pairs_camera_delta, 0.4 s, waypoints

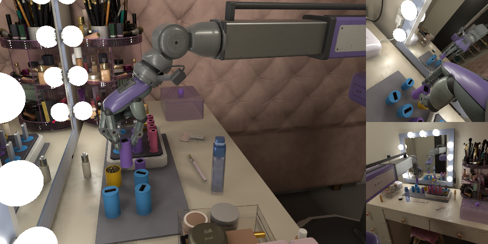R -124 40 623, 0 92 39, -93 14 -34, 19, tips 15 29 122, 23 63 123, 7 64 122, -8 28 65, -16 31 57. Camera 447, 0 -92 -40

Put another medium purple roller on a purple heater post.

position x=-6 y=-56 z=+97 rotation rx=-0.2 ry=+8.5 rz=+3.6 grip=-15 thumb thumb_x=+3 thumb_y=+20 thumb_z=-7 index index_x=-2 index_y=-11 index_z=-3 middle middle_x=+0 middle_y=-10 middle_z=-4 ring ring_x=+0 ring_y=+1 ring_z=-3 little little_x=+1 little_y=+0 little_z=+0
